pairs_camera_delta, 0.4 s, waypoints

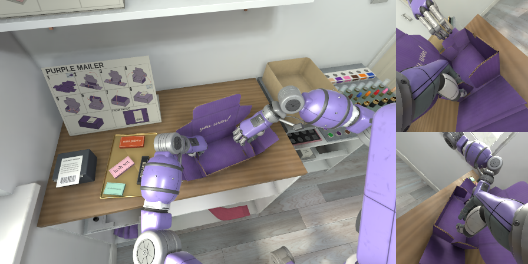R 185 36 748, -4 49 87, -94 27 -20, 13, tips 16 35 122, 20 61 124, 4 66 124, -12 67 122. L -7 91 809, -8 41 91, -90 36 -24, 0, tips 14 -41 124, 22 -53 126, 4 -52 124, -12 -51 122. Base. Camera 1548, 0 -57 -82

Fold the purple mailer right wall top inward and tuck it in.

R: position x=+24 y=+11 z=+30 rotation rx=+0.2 ry=-0.7 rz=-1.4 grip=+12 thumb thumb_x=-1 thumb_y=-8 thumb_z=+2 index index_x=+1 index_y=+6 index_z=+1 middle middle_x=+0 middle_y=+1 middle_z=+1 ring ring_x=+0 ring_y=+0 ring_z=+0 | L: position x=-1 y=+6 z=+8 rotation rx=-0.9 ry=+0.0 rz=+0.0 thumb thumb_x=+5 thumb_y=-29 thumb_z=-14 index index_x=-3 index_y=+22 index_z=-10 middle middle_x=+1 middle_y=+7 middle_z=-3 ring ring_x=+1 ring_y=+4 ring_z=-2 | base forward=+0 left=+0 turn_left=+0.0
